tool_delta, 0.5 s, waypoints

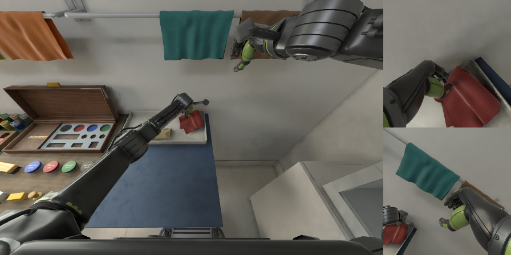R 137 160 416, -15 85 50, -5 -51 86, 37, tips 15 21 125, 21 72 125, 4 73 126, -12 74 122, -27 76 110. L -14 546 585, 4 100 7, 4 6 -100, 3, tips 15 -41 122, 21 -58 125, 4 -60 124, -12 -55 122, -28 -57 109. Base. Head 0 49. Camera 1391, 0 75 66, 100 0 0

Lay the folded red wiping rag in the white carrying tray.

R500500500501500500501t500500499i500500500m500500500r500500500l500500500 L498499503498501506497t502493498i500506498m500503499r500500500l500500500 B500500500
